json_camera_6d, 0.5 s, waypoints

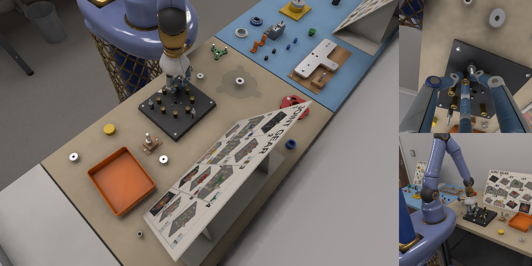R -82 -163 793, -6 49 87, 61 71 -36, 10, tips 0 -13 146, 12 6 146, -11 6 146. Base. Camera 1517, 3 -47 -88
{"arm": {"position": [-0.082, -0.163, 0.793], "rotation": [0.793, -0.509, 0.335, 0.607, 0.709, -0.359], "gripper": 0.010, "thumb": [0.000, -0.013, 0.146], "index": [0.012, 0.006, 0.146], "middle": [-0.011, 0.006, 0.146]}, "base": [0.000, 0.000, 0.000]}

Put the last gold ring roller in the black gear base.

{"arm": {"position": [-0.082, -0.162, 0.793], "rotation": [0.792, -0.510, 0.335, 0.608, 0.707, -0.361], "gripper": 0.017, "thumb": [0.000, -0.018, 0.147], "index": [0.014, 0.008, 0.147], "middle": [-0.014, 0.008, 0.147]}, "base": [0.000, 0.000, 0.000]}
